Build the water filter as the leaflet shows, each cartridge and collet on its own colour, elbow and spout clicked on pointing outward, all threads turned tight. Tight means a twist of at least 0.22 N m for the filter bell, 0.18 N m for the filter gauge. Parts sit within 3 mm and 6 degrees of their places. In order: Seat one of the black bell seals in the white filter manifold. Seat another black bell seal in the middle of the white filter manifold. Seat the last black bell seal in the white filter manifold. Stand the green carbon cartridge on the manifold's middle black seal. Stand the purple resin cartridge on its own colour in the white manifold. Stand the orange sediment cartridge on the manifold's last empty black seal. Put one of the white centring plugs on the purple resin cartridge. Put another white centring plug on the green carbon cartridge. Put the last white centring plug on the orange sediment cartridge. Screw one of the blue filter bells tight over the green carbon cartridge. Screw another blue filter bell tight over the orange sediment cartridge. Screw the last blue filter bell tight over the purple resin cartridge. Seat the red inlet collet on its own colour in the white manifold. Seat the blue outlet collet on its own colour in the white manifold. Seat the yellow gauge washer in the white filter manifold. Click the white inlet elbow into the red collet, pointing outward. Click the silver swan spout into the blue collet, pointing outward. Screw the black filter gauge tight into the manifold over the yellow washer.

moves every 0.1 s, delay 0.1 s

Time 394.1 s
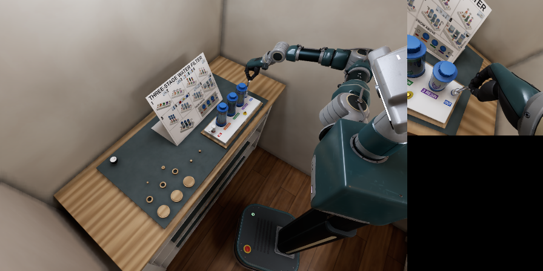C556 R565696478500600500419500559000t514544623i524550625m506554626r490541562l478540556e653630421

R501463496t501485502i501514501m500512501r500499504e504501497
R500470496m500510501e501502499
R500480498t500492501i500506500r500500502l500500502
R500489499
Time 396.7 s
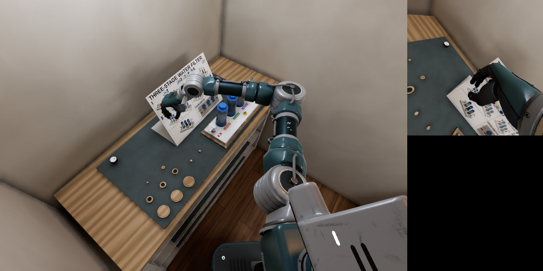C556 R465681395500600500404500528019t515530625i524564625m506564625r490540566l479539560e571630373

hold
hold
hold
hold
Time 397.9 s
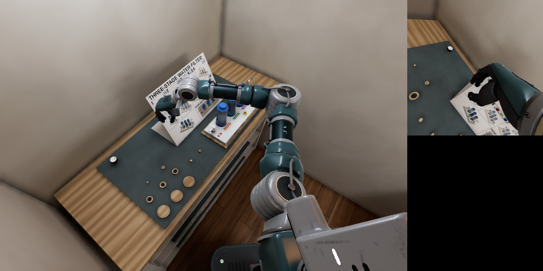C556 R461680392500600500403500526022t515528625i524566625m506566625r490540566l479539560e566630369

R466511488500506500500
R455519485500507500500i500505500
R452521484500507500500
R451522483501507500500
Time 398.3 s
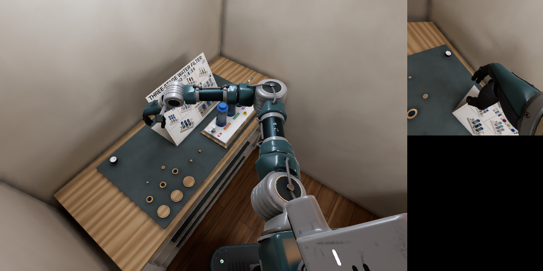C556 R447684387500600499406500534044t515518625i524576625m506577625r490540566l479539560e555627371

R452522483501507500500t500499500
R452522483500508500500
R452522484500508501500
R452521484501508501500e441497489
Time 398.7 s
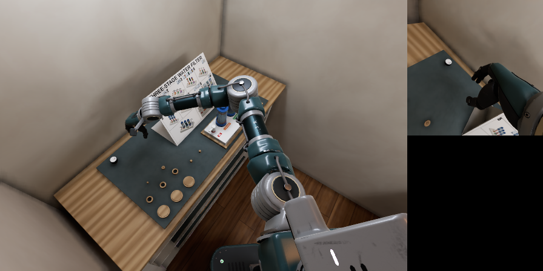C556 R428694381501600499410501543045t515517625i524577625m506577625r490540566l479539560e533624371

R453521484501507501500e441499484
R452520483500507501500e440500479
R453522484500507500500
R454524484500508500500
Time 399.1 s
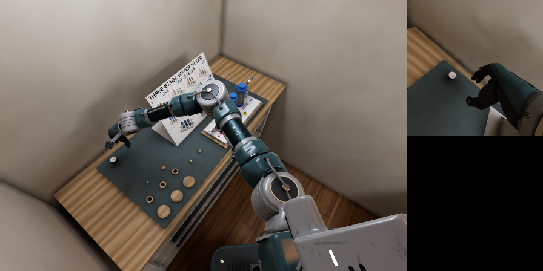C556 R408703375500600499415500552045t515517625i524577625m506577625r490540566l479539560e510623365

R458527485500507500500
R468532488501505501500
R480534492501503501500
R492529496
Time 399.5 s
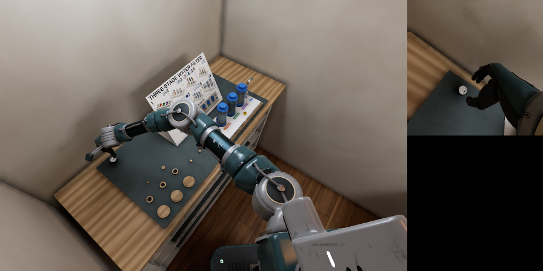C556 R392715370501600500419500559045t515517625i524577625m506577625r490540566l479539560e489629352

R499519499
R502508500
R502502499
hold
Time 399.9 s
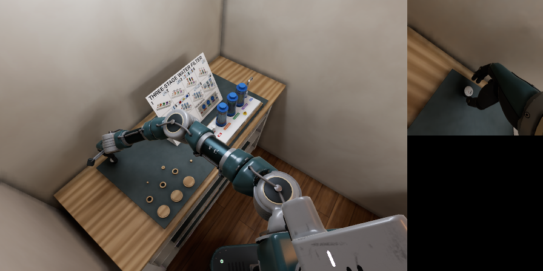C556 R391722370500600500420500559045t515517625i524577625m506577625r490540566l479539560e485635347

R502499498
R502498499500501500500
hold
hold
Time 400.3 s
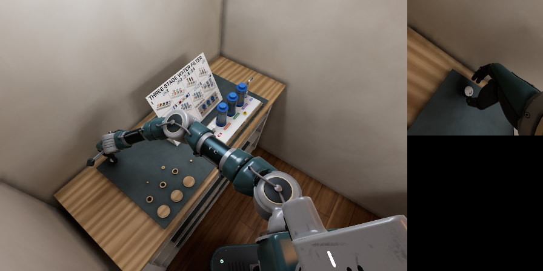C556 R391722370500600500420500560045t515517625i524577625m506577625r490540566l479539560e485635347

R502499498
hold
R503502499
R504506500
R504512500
R503517499
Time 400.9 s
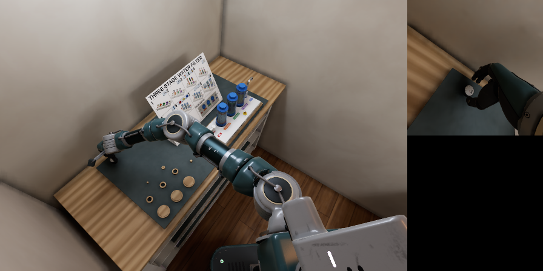C556 R391724370500600500420500560045t515517625i524577625m506577625r490540566l479539560e485636347

R502519499t500506500i500495500m500495500
R502514499
R502508498i500495500m500495500
Rt500505500i500495500m500495500
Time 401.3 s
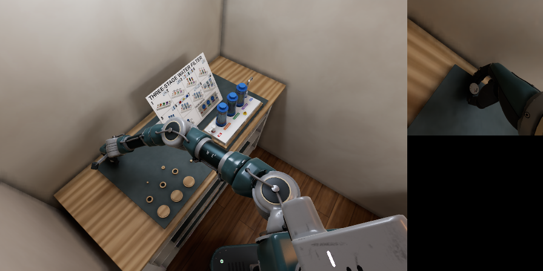C556 R391731370500600500420500560036t515521625i524573625m506573625r490540566l479539560e483641344

Rt500505500i500495500m500495500
Rt500505500i500495500m500495500
Rt500500499i500497500m500499500
Rt500507498i499497499m500497499r500500499l500500499
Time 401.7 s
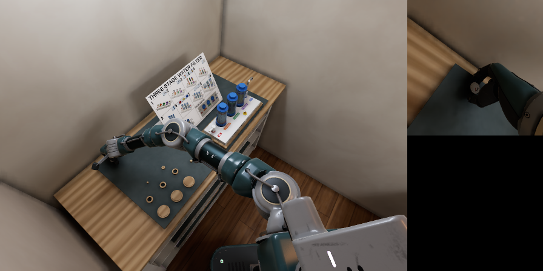C556 R391731370500600500420500560030t515524625i524568626m506569626r490540566l479539560e483641344

Rt501514496i499495498m500494497r500500497l501500497
Rt502520495i499493498m500492497
Rt502518495i499492498r500500497
Rt501517496r500500497l501501497
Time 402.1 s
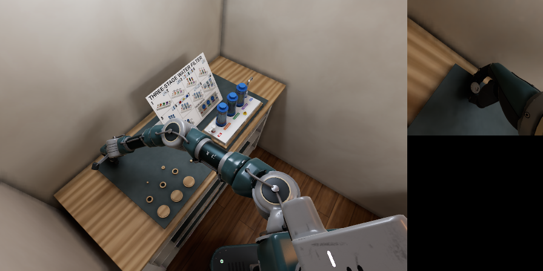C556 R391731370500600500420500560027t515526624i524568625m506568625r490540564l479539557e483641344

hold
R503498499r500500497
R503497499r500501497l500500498e498498498
hold
